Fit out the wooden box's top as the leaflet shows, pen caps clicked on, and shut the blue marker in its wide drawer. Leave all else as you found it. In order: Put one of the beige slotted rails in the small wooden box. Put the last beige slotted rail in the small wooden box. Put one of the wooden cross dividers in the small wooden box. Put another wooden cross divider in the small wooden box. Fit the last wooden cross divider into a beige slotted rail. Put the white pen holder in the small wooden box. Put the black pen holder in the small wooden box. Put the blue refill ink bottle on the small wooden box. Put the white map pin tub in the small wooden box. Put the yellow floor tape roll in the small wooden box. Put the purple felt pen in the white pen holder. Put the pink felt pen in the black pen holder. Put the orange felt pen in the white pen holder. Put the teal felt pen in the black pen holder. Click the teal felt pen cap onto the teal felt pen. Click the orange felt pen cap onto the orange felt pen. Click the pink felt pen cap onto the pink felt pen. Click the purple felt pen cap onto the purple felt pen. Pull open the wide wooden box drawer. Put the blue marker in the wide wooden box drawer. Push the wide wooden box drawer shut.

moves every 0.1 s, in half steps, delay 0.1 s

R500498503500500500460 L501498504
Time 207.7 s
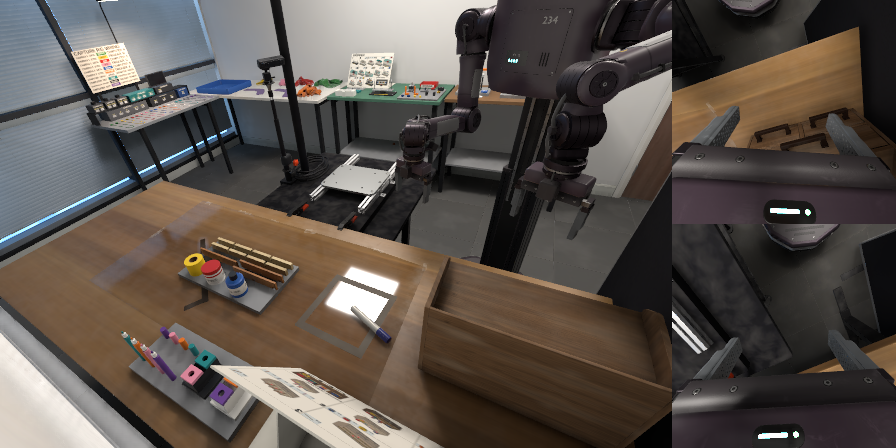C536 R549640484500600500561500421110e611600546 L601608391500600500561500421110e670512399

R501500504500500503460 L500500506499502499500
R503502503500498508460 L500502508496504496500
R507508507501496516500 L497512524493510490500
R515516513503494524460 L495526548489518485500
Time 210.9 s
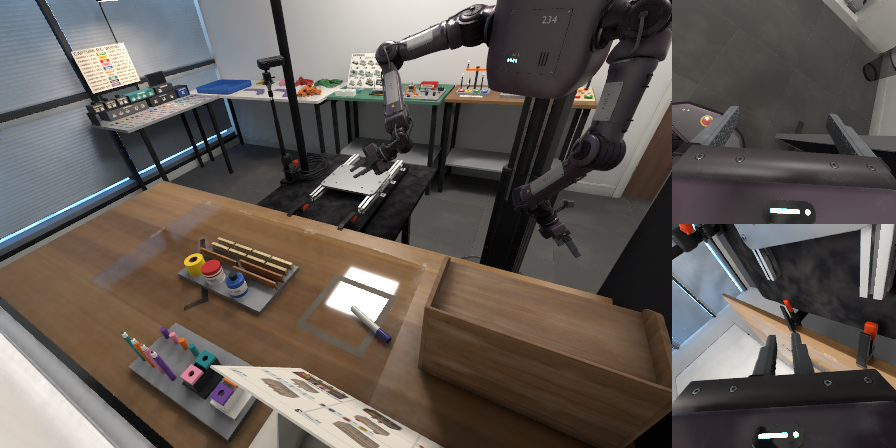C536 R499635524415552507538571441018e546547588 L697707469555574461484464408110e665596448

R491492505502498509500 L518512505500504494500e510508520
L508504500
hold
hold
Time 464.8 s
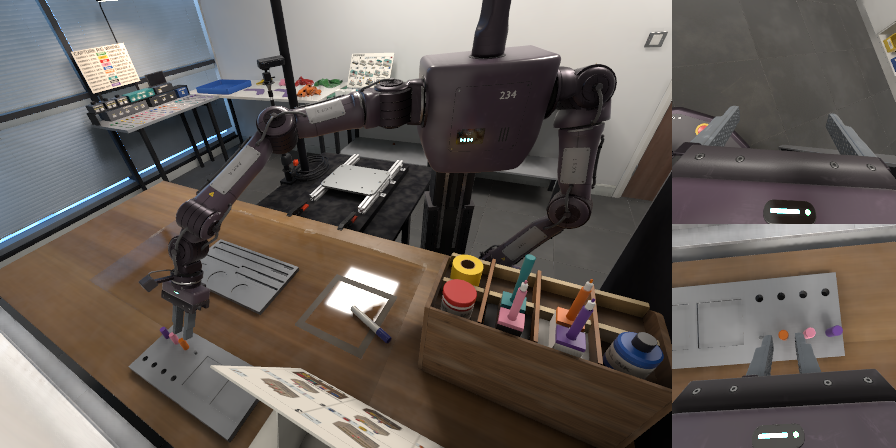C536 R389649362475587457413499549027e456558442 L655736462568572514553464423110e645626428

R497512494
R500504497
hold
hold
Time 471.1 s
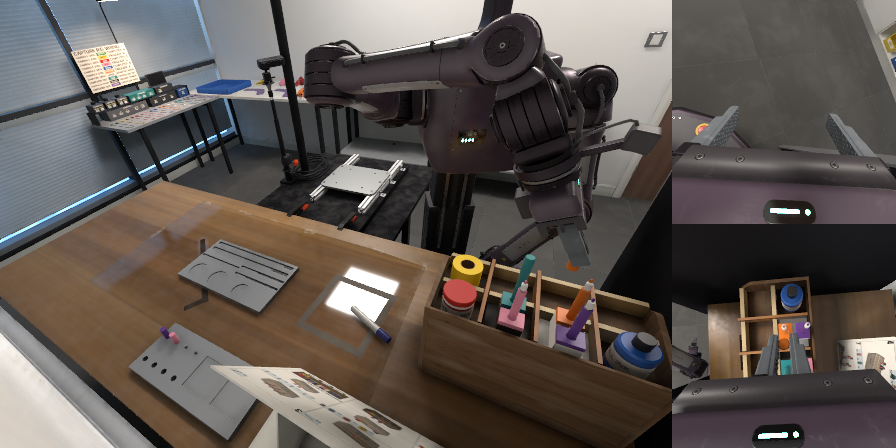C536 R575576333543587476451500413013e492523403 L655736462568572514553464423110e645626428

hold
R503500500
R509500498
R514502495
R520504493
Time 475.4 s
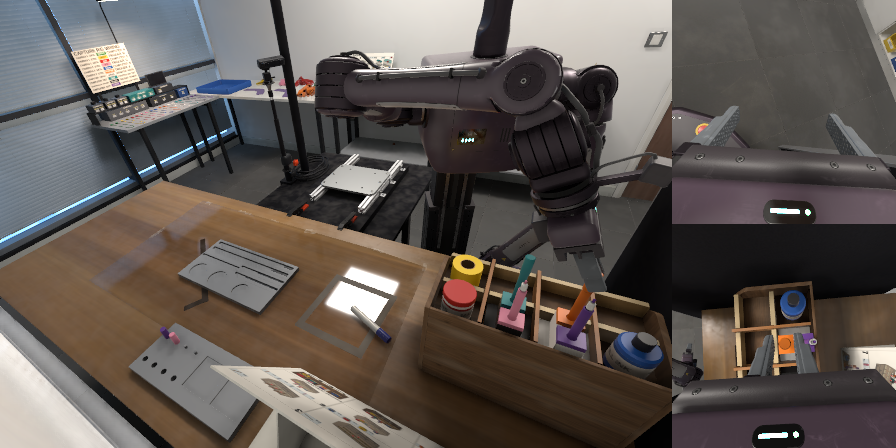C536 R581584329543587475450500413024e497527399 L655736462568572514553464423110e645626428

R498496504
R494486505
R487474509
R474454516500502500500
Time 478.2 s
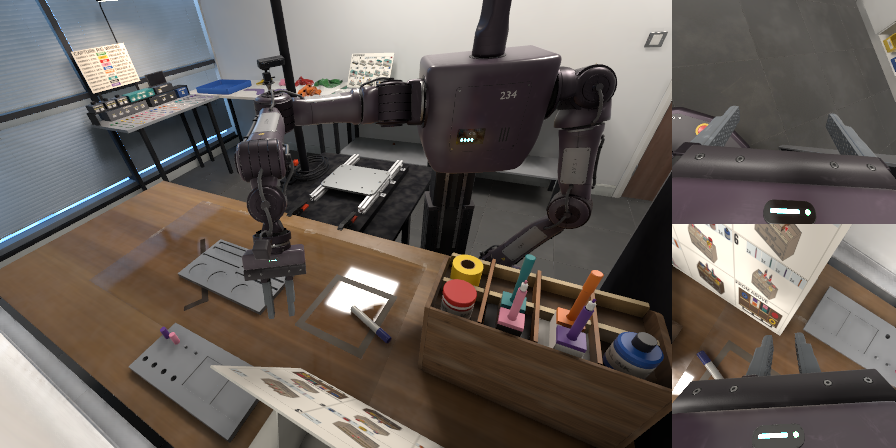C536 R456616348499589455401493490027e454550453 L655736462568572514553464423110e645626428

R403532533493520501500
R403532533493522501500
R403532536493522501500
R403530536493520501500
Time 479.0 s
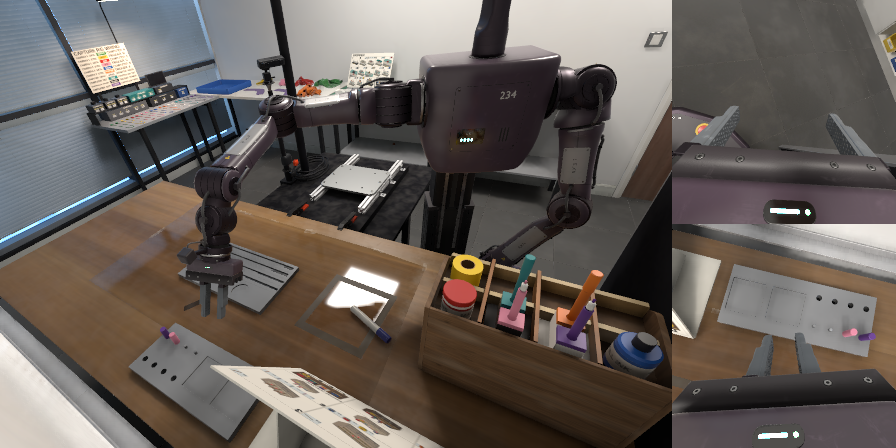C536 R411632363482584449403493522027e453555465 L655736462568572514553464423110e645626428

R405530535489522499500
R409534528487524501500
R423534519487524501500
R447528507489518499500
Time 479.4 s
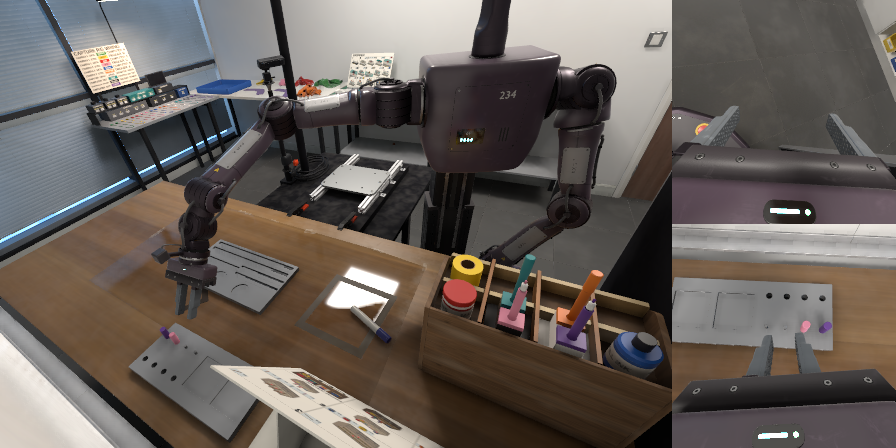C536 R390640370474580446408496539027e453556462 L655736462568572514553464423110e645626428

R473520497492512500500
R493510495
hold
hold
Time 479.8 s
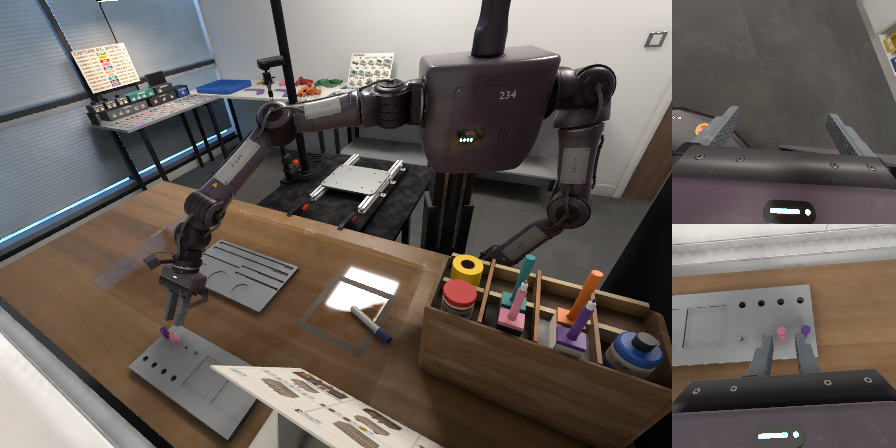C536 R381645370469577444412499548027e453557457 L655736462568572514553464423110e645626428

hold
hold
hold
hold
R504496502
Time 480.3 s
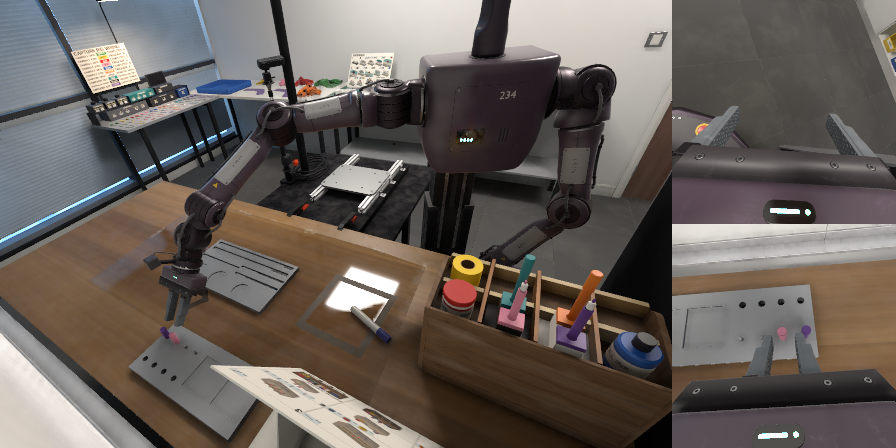C536 R382645370469577444412499548027e453557457 L655736462568572514553464423110e645626428

hold
hold
hold
R503504497
R503512494
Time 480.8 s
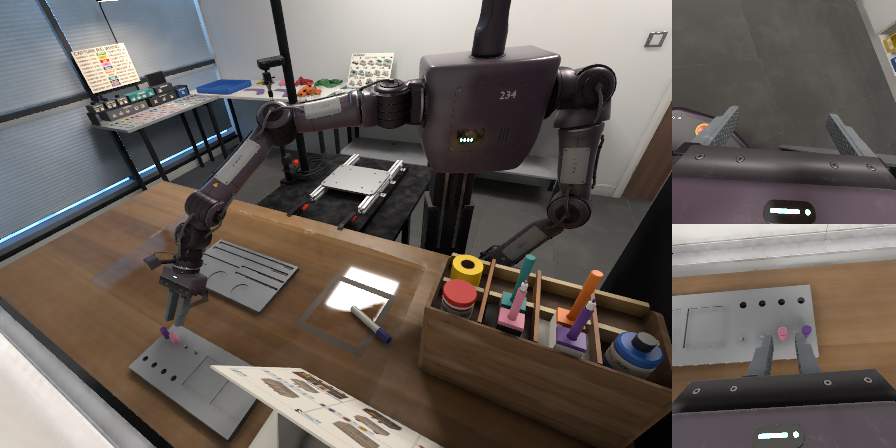C536 R382645370469577444412499548027e453557457 L655736462568572514553464423110e645626428

R498520489497502500500
R494526481
R492524483
R495518486
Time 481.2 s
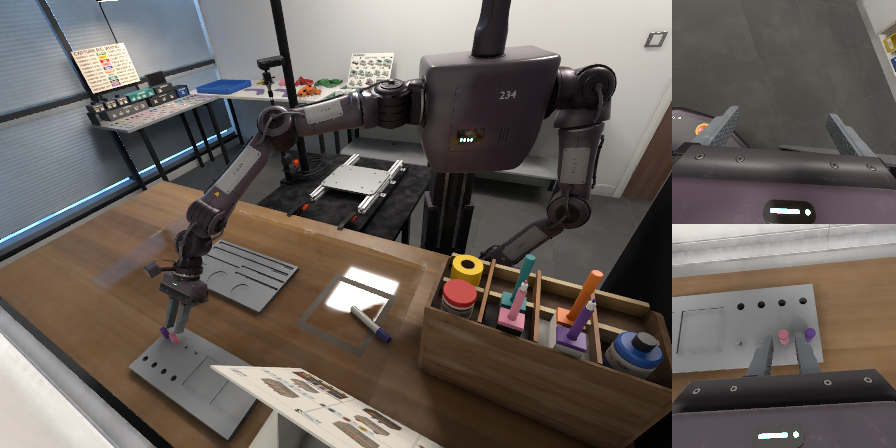C536 R381650367469576444413500549027e454560451 L655736462568572514553464423110e645626428

R497510494
R500504497
hold
hold
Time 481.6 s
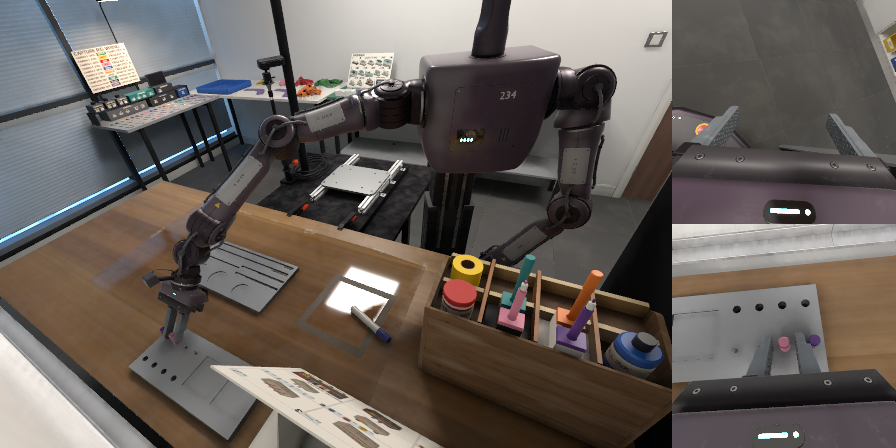C536 R379653364469576444413500549027e455563445 L655736462568572514553464423110e645626428

R503498503500500500473
hold
hold
hold
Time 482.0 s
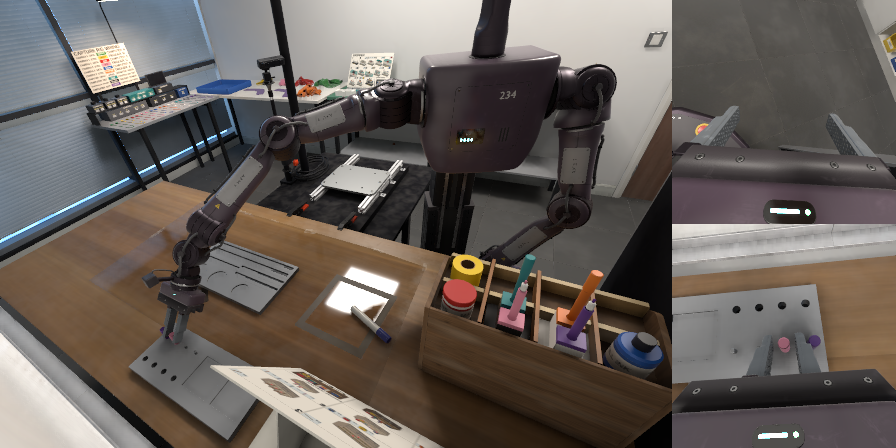C536 R379653364469576444413500549027e456563445 L655736462568572514553464423110e645626428

hold
hold
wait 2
R504482502
R504466502501500501500
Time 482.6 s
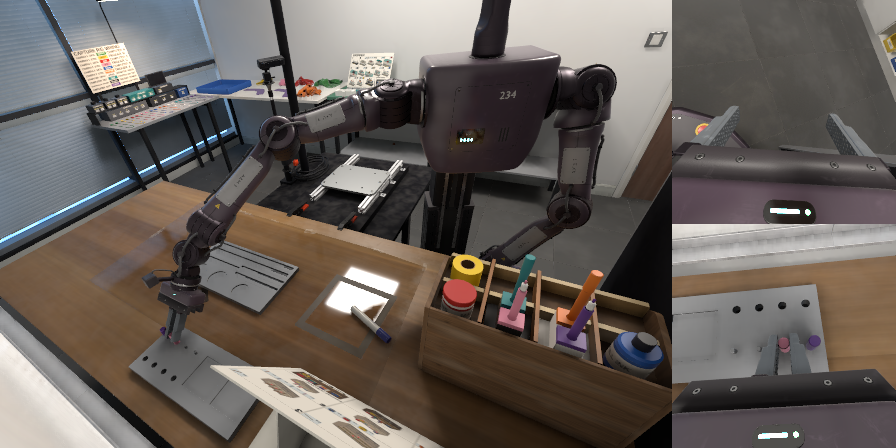C536 R379653364469576444413500549013e456563445 L655736462568572514553464423110e645626428

R508440500503496500500
R519422497504490499500
R544420490510482499500
R575430478513474499500
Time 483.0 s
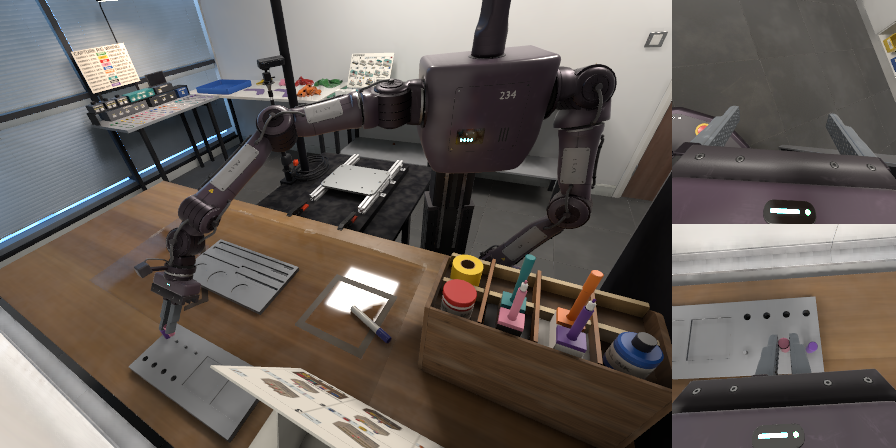C536 R381642364470577444411499546013e454557451 L655736462568572514553464423110e645626428

R593442472513470499500
R600450474511472498500
R603456474511472498500
R603460474510472499500
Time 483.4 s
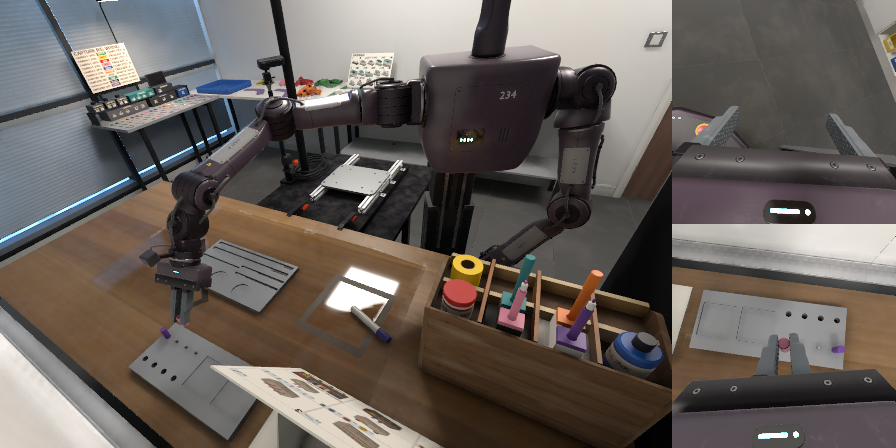C536 R399629358482582446404496527013e453554457 L655736462568572514553464423110e645626428

R606462474509474498500
R607462476507476496500
R606462477506474497500e503486489
R606462480506474497500e502486487
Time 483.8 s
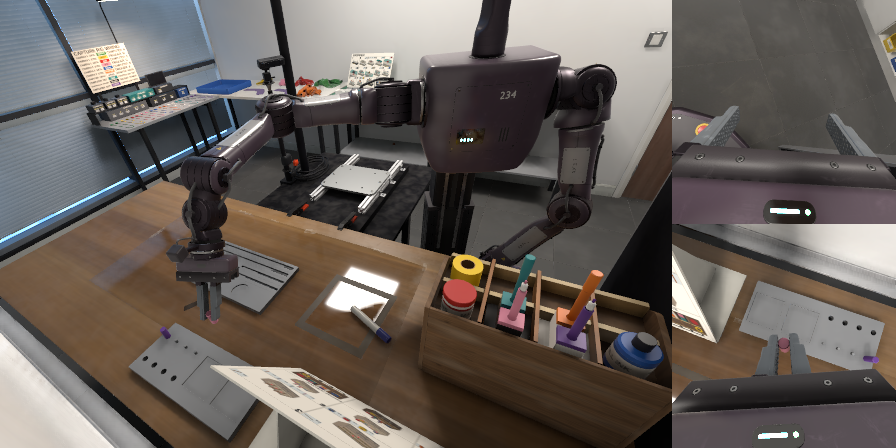C536 R419622353492586449401496509013e453552457 L655736462568572514553464423110e645626428

R606460480504474496500e504484483
R607460481504474496500
R606458483503476497500
R606460486503476497500
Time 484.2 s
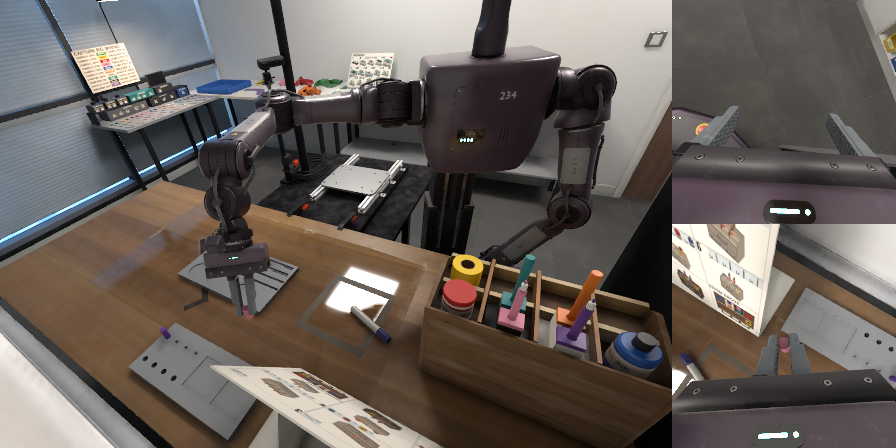C536 R445612348505588452401498487013e454549454 L655736462568572514553464423110e645626428

R604458487502474496500
R604456487500474497500
R605456488500474497500
R605456488499476496500
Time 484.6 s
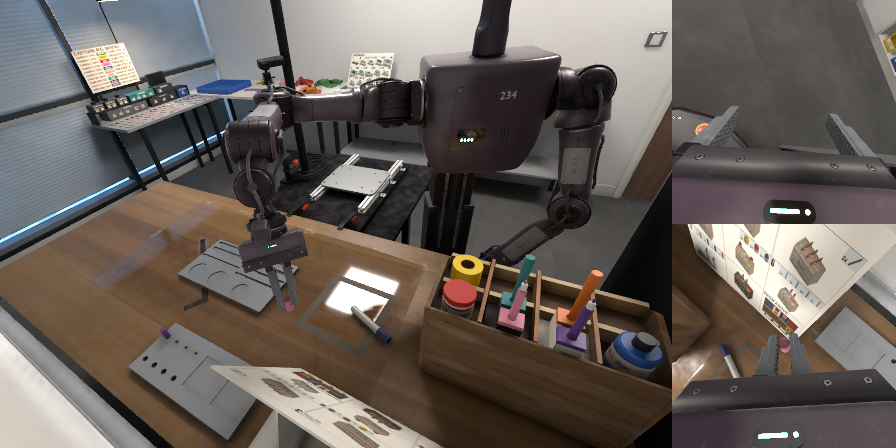C536 R467603344515588455405500469013e455546449 L655736462568572514553464423110e645626428

R604454490499476496500e510472469
R604454493499474496500
R604452493497474494500
R605452494496474496500
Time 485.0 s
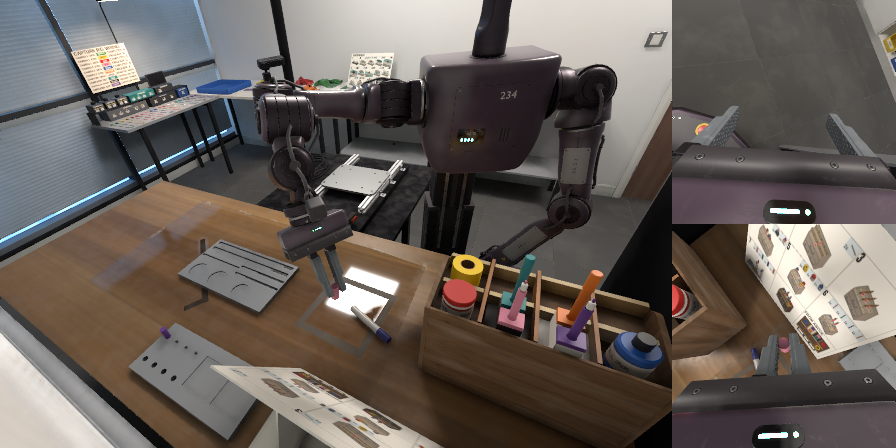C536 R490594341526587458413502451013e457541443 L655736462568572514553464423110e645626428

R605452494496474496500
R604452495495474494500
R604454495495474494500e522472464
R604454495492474494500e524472464
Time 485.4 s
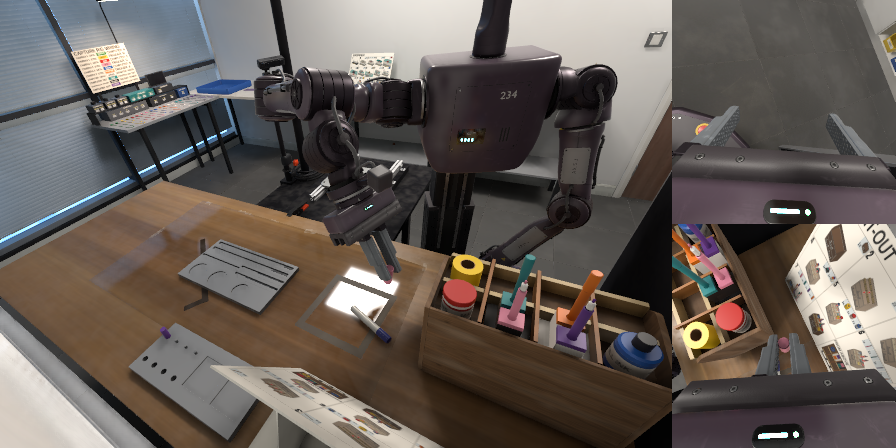C536 R513583340537585462424504435013e460536435 L655736462568572514553464423110e645626428

R606458495492474494500e525478462
R608462494490474492500e528482459
R600476491490474492500
R590490489490476492500
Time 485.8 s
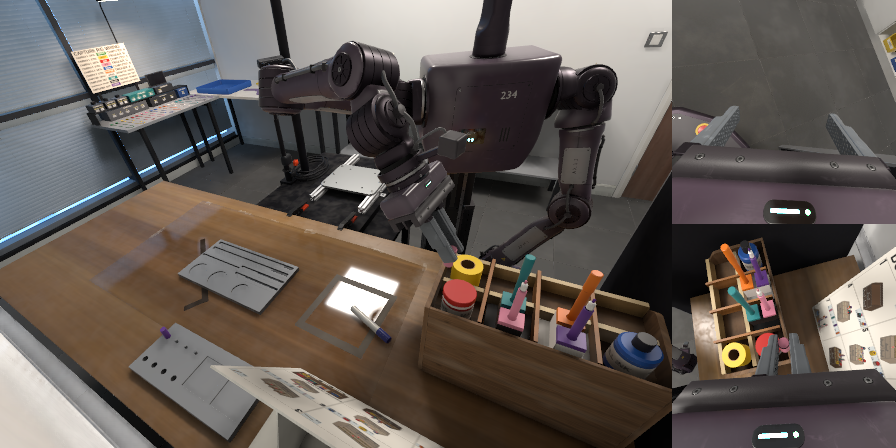C536 R536575338548581466439502421013e466531427 L655736462568572514553464423110e645626428

R566502489492482494500
R536508492494490497500
R514506498
hold
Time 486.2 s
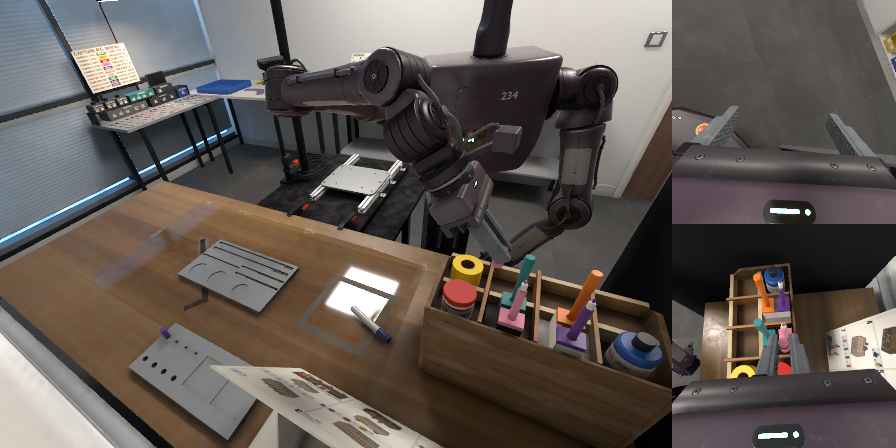C536 R550575335555577469451500413013e470531420 L655736462568572514553464423110e645626428

hold
hold
R501498501
hold
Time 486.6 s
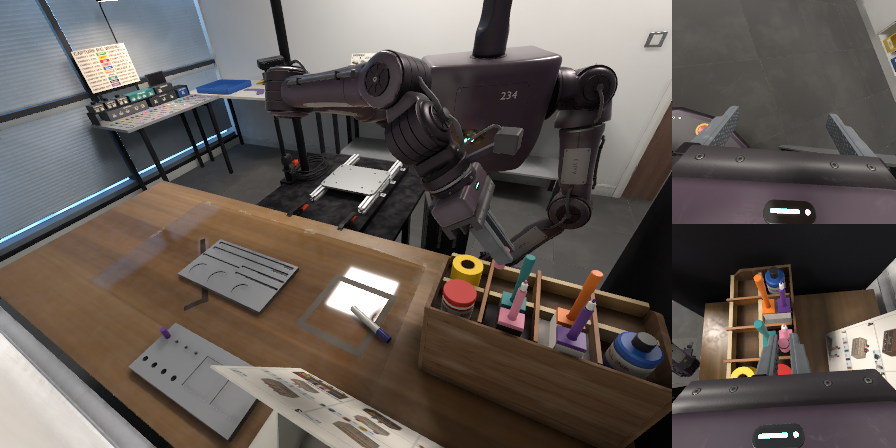C536 R551575335556577468451500413013e470531420 L655736462568572514553464423110e645626428

R504498502
R507500499
R513500496
R520502493
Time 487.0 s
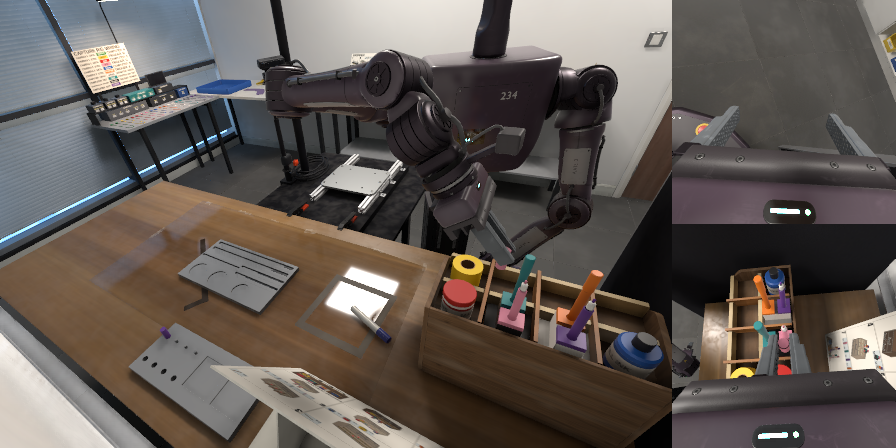C536 R551575335556577469451500413013e470531419 L655736462568572514553464423110e645626428

R525502491
R525504489
R525504489
R523504490
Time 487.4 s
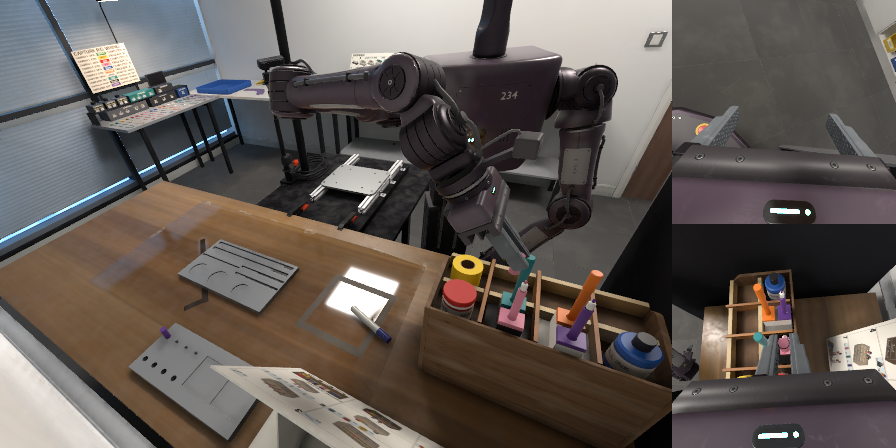C536 R556576332556577469451500413013e473530416 L655736462568572514553464423110e645626428

R519504494
R511506498
R506504500
hold
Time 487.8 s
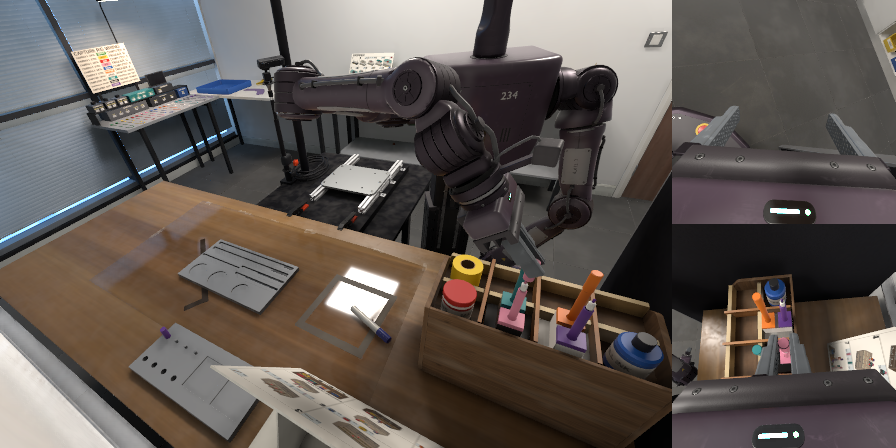C536 R559577330556577469451500413013e476530413 L655736462568572514553464423110e645626428

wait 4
R501498504
hold
hold
hold
R500500503
R500502503
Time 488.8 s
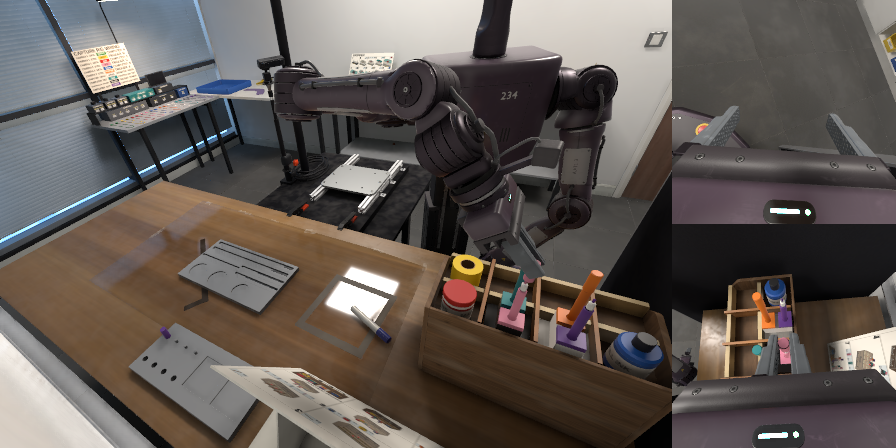C536 R559577330556577468451500413013e476531413 L655736462568572514553464423110e645626428

R501506504
R503508503
R501508501
R501510501
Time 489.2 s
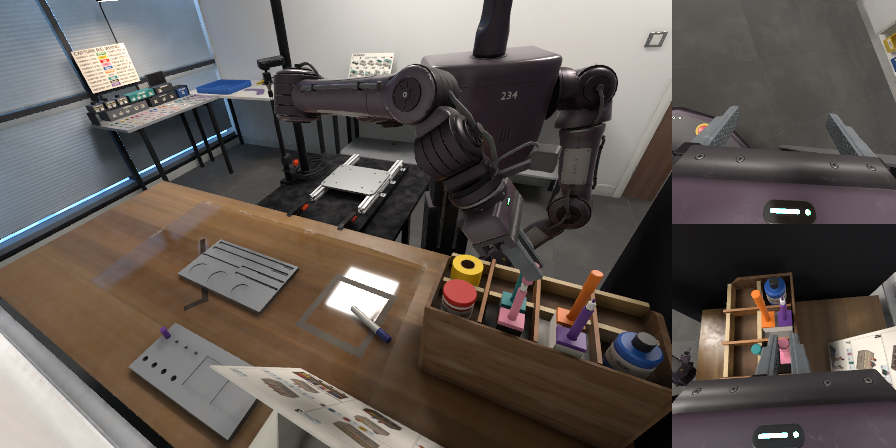C536 R559579330556577468451500413013e475531413 L655736462568572514553464423110e645626428

R501510504
R501510504
R501510501
R501510501
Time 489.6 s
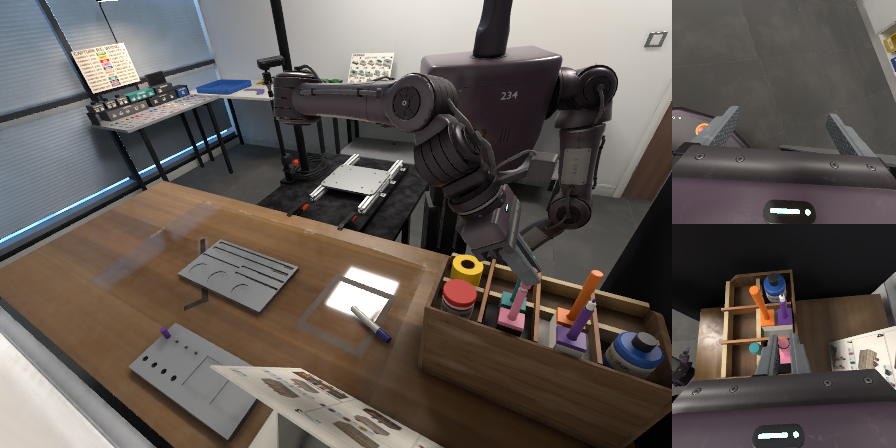C536 R559582331556577469451500413013e475532413 L655736462568572514553464423110e645626428

R501508501499498499500
R501508501
R501508504500500500500
R501512504
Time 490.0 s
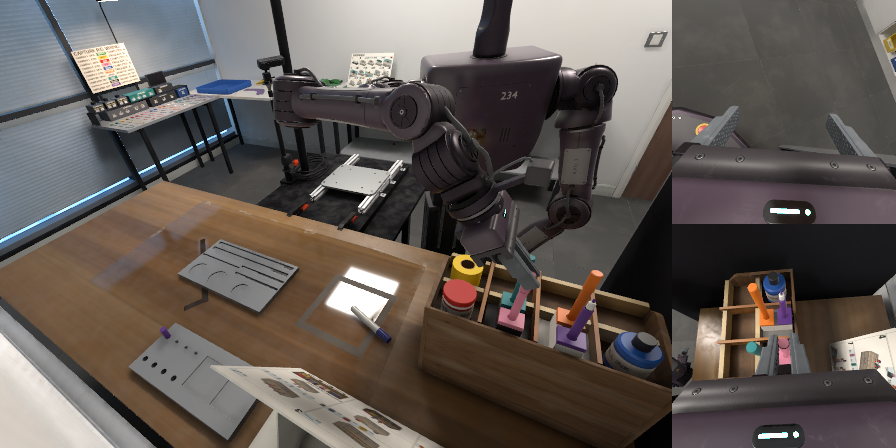C536 R559583330557576468452500413013e474533413 L655736462568572514553464423110e645626428

R501516501
R501520501
R500524503
R500526503
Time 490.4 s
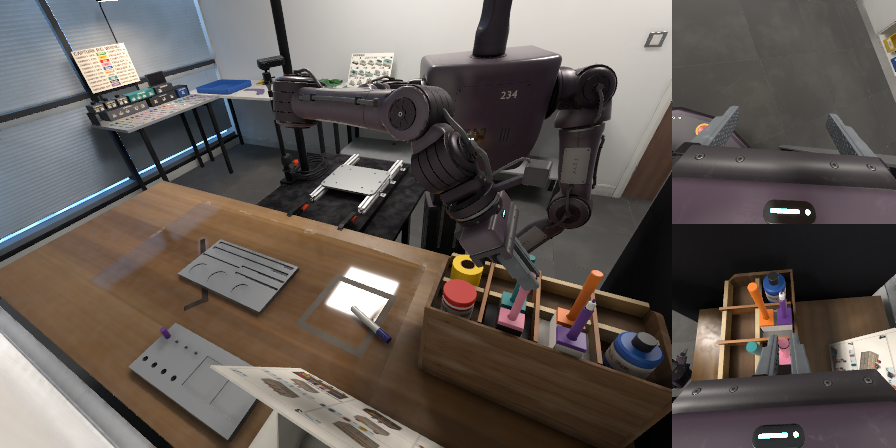C536 R559583330557576468451499413013e474534413 L655736463568572514553464423110e645626428

R500530503
R501500501501500501500
hold
R504502499501500501500
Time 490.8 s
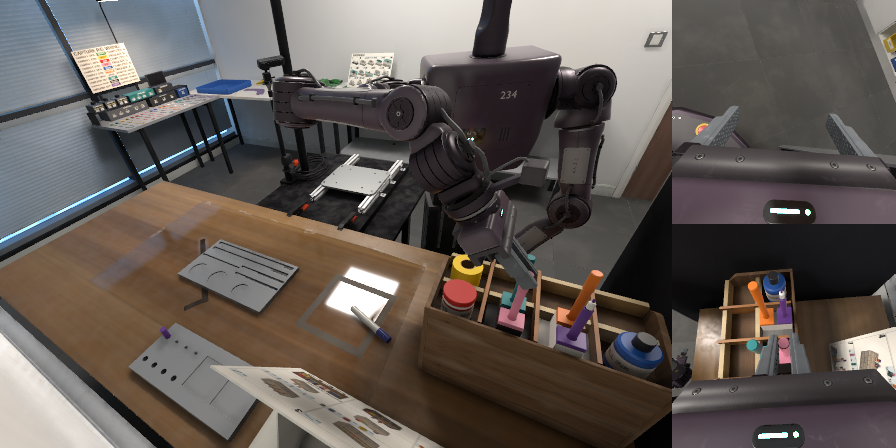C536 R559583330557576468451499413013e474534413 L655736462568572514553464423110e645626428

hold
hold
hold
R503502503501500501511
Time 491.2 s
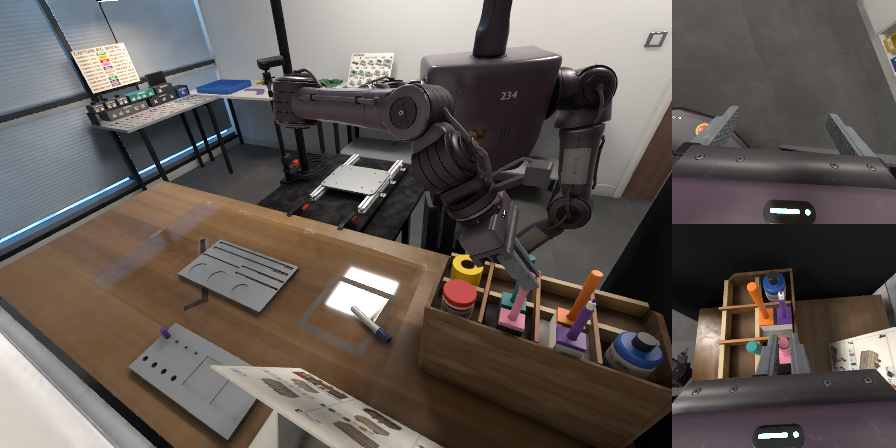C536 R559583330556576468451500413013e474534413 L655736462568572514553464423110e645626428

hold
hold
hold
hold
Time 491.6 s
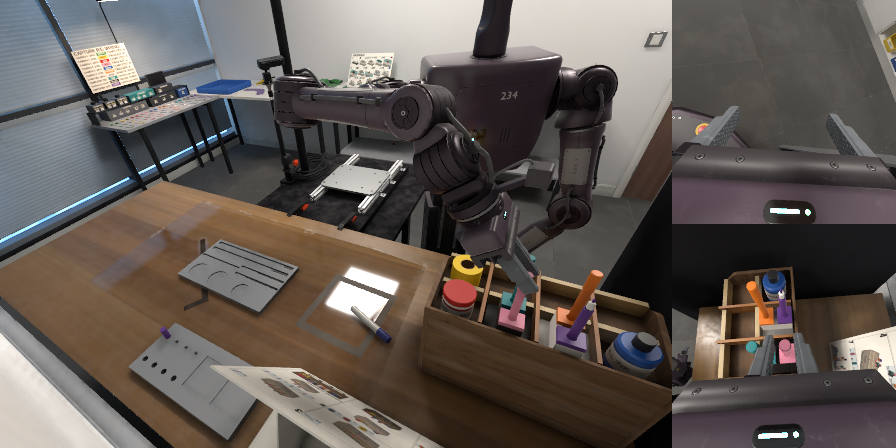C536 R559584330556577469451500413024e475534413 L655736462568572514553464423110e645626428

hold
R497492506
R491484508
R479470516500502500500
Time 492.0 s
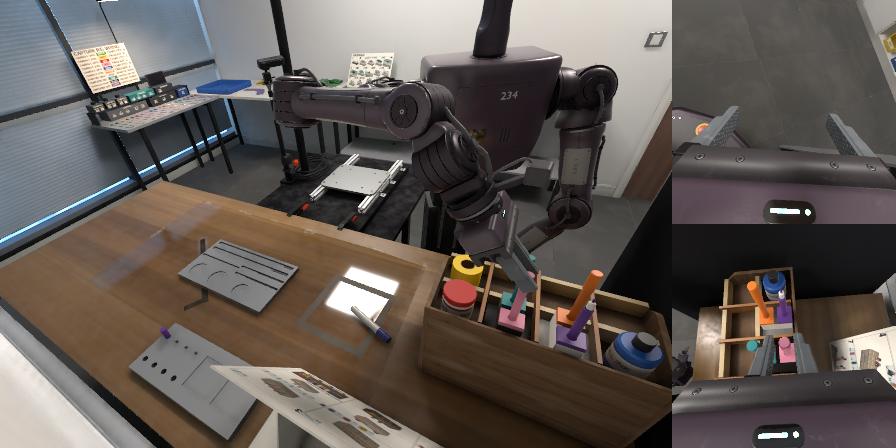C536 R559583331556577469451500413024e474534413 L655736462568572514553464423110e645626428

R463452525501504501500
R441448527506510503503
R417468524511520506500
R403496521515528508500
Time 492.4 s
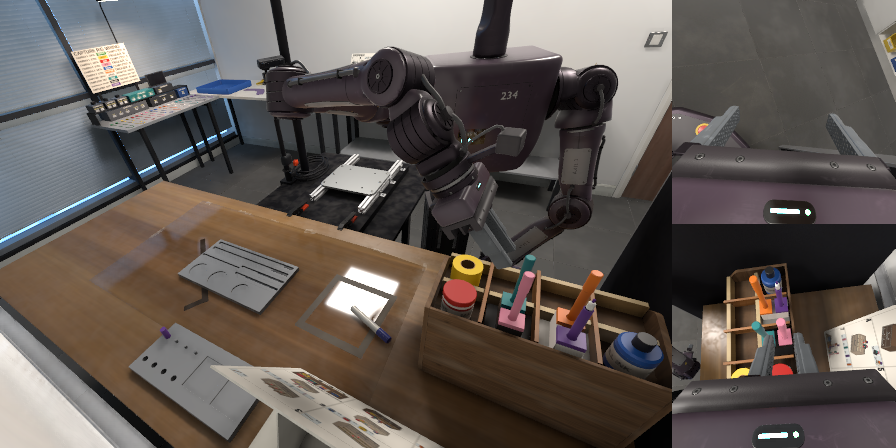C536 R548574335553578467446502416024e470531419 L655736462568572514553464423110e645626428

R397522515515530508500
R397536512512528508500e477508534
R400544512511528509500
R402546513508528509500
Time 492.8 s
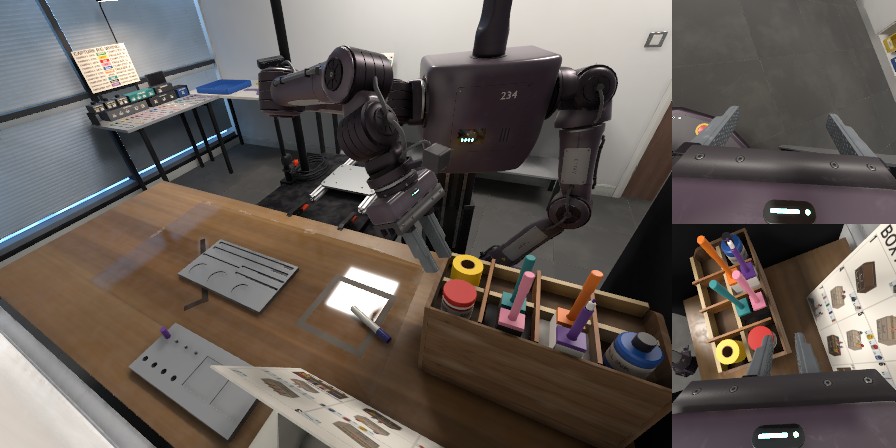C536 R525579338541584465428506430027e465532428 L655736462568572514553464423110e645626428

R404548516507528507500
R406548515507528507500
R406550515507528507500
R406550518505528506500
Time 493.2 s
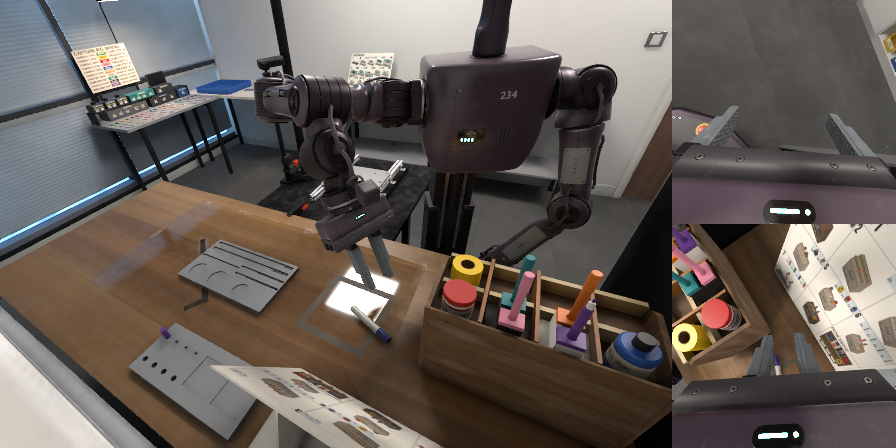C536 R503590341529588463415505448027e460537435 L655736462568572514553464423110e645626428

R405548521505528506500
R405546521504528507500
R405546521503528506500e488518535
R405544524501528507500e491516532
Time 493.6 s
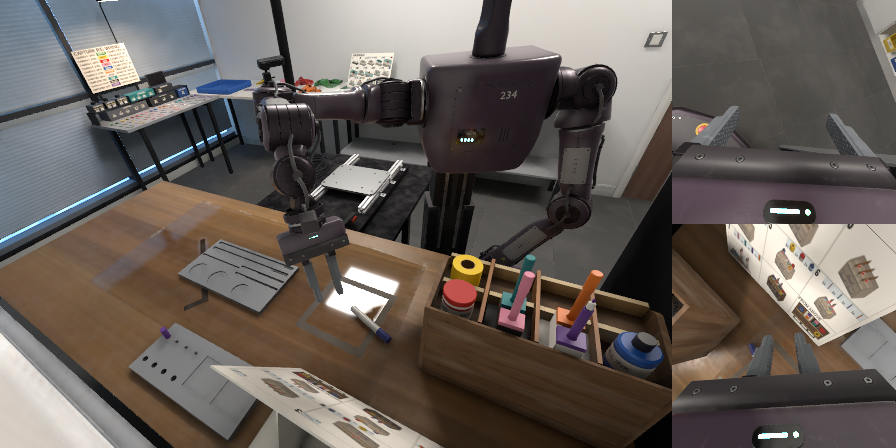C536 R481601345517591461406503467027e456543443 L655736462568572514553464423110e645626428

R405542526501528507500e491518535
R407542528500528506500
R407540528498528504500
R404540531498528504500
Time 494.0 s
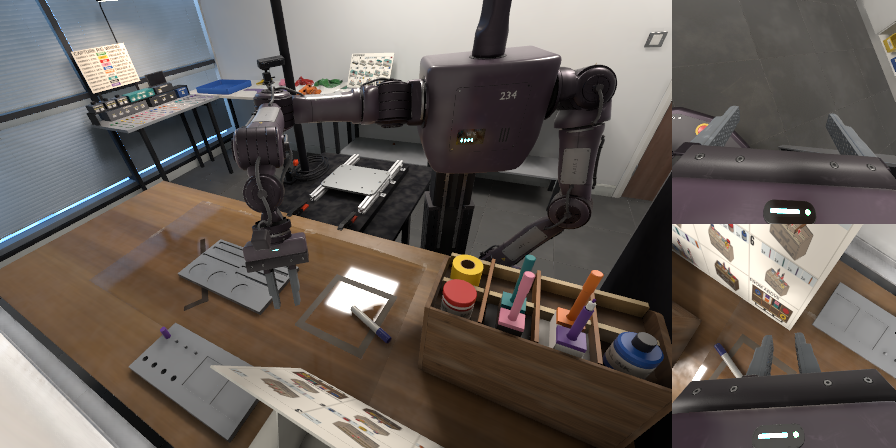C536 R460611350505591459401500488027e454547451 L655736462568572514553464423110e645626428

R405538532497528506500
R405536535495528507500
R405532535495530507500
R406532536494530505500
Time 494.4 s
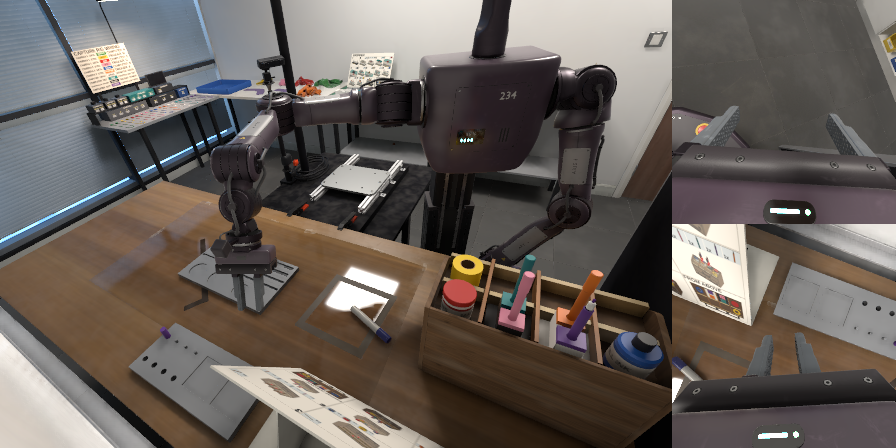C536 R437620357492590457401496510027e453552459 L655736462568572514553464423110e645626428

R406532536494528505500
R403530539494528505500
R403528539491528505500
R406528539488530505500
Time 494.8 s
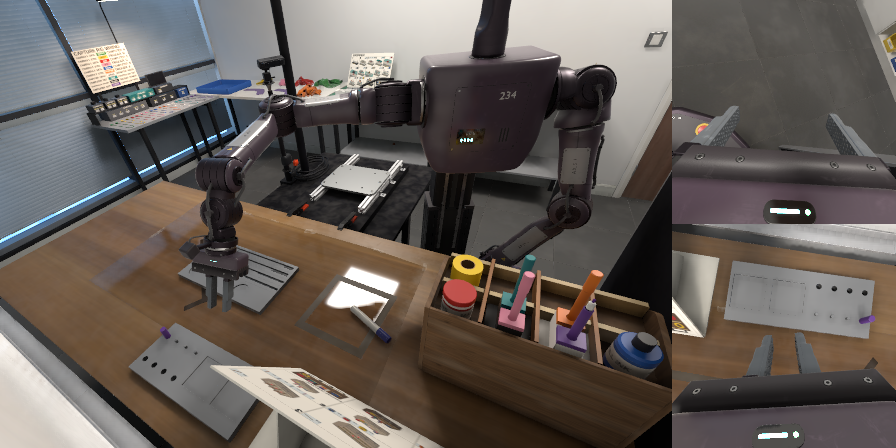C536 R416628365480588457405494532027e453555464 L655736462568572514553464423110e645626428

R404528540488530505500
R405528538488528505500
R403530533486530505500
R408532526486530505500
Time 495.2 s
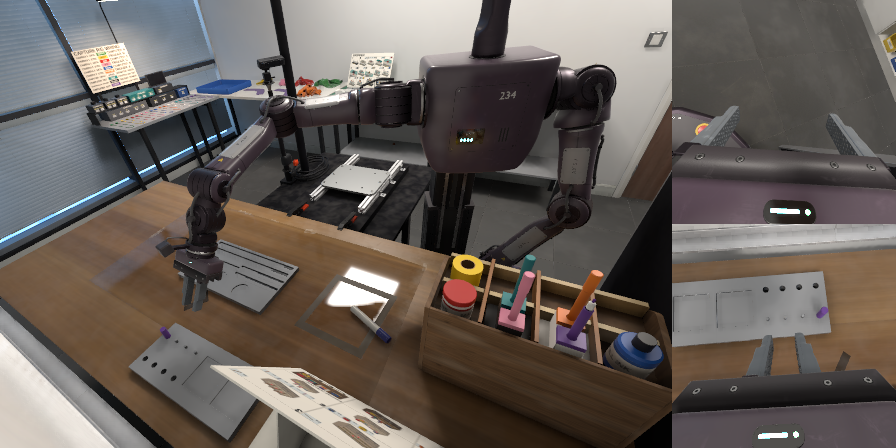C536 R393635373467583455415495553027e453556467 L655736462568572514553464423110e645626428

R419536514486526505500
R438536502487522504500
R465528494491514502500
R488516492494508503500
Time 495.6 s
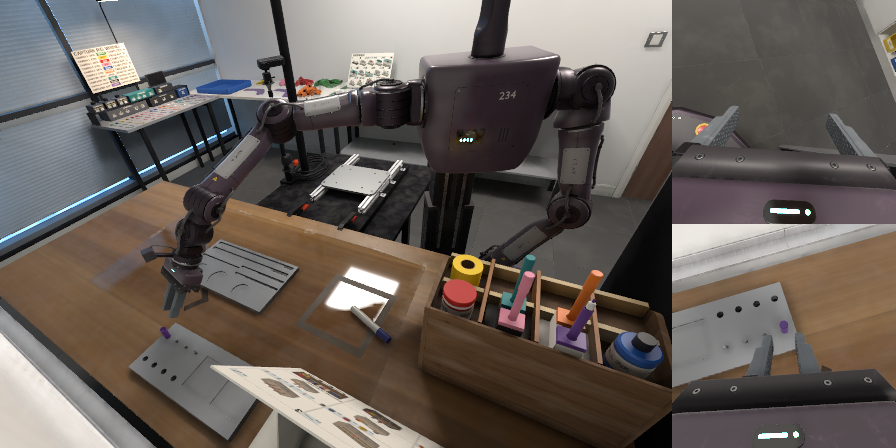C536 R376643375457578455427499568027e453556459 L655736462568572514553464423110e645626428

R499504496
hold
hold
R504498502
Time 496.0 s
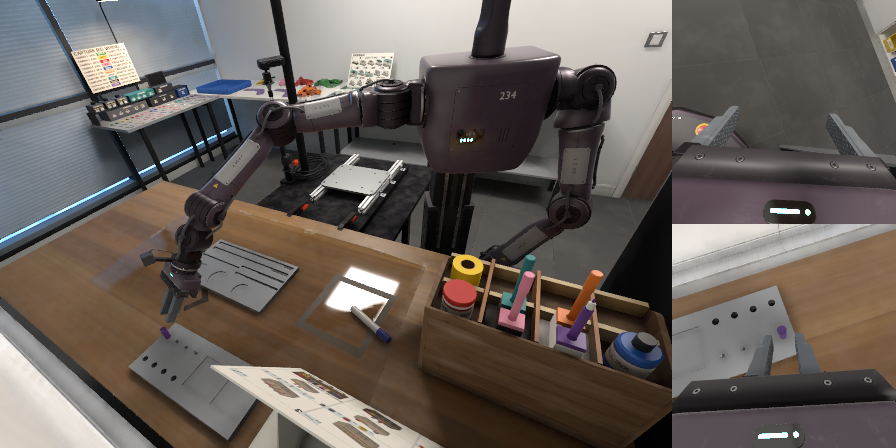C536 R375645374455577454428499570027e453557456 L655736462568572514553464423110e645626428

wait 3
R504496502
hold
hold
R501504499
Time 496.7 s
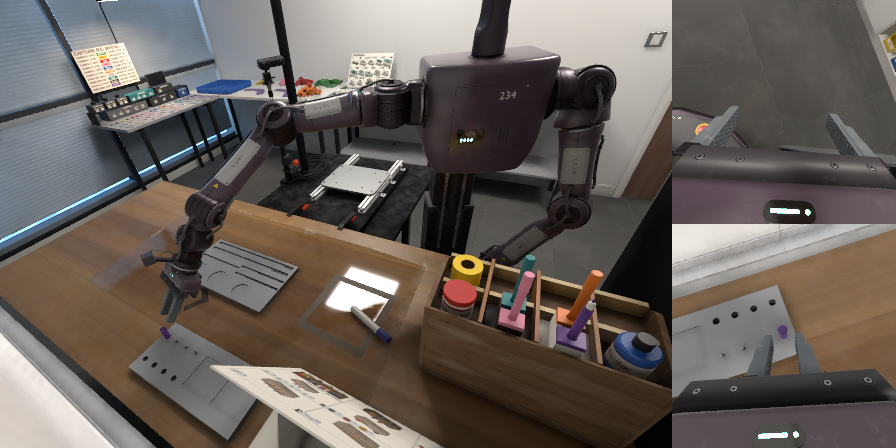C536 R376645374455577454428499570027e453557456 L655736462568572514553464423110e645626428

R499510493
R491520487
R485526484
R489524485
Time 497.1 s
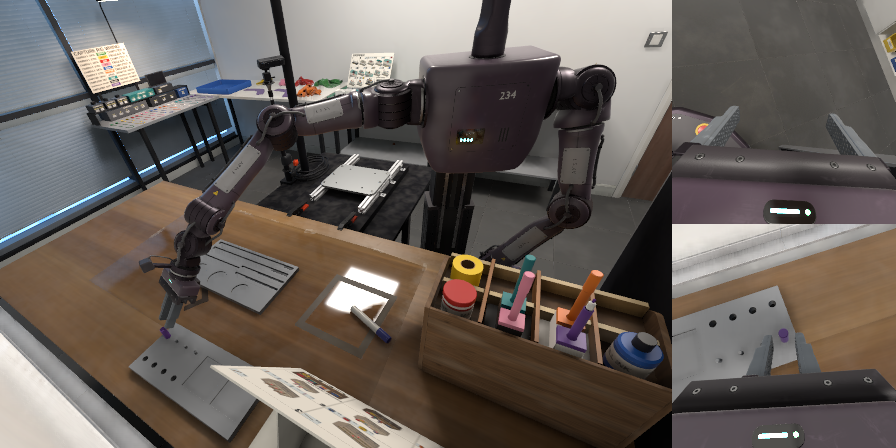C536 R374649372455577454428499570027e454558451 L655736462568572514553464423110e645626428

R491518490
R496510496
R499504499
hold
